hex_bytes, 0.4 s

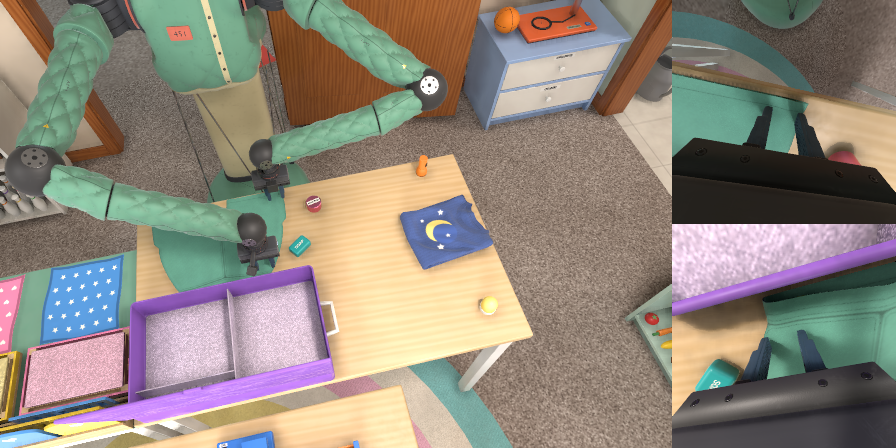R -282 1254 624, 0 100 0, -98 0 -19, 38. L -265 1254 877, 0 100 0, 98 0 20, 33. Base. Camera 2048, -5 85 52, 100 5 0

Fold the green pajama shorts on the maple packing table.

8088438087FD7F7801CDE8017C280B7F37FC7FECD7800800800
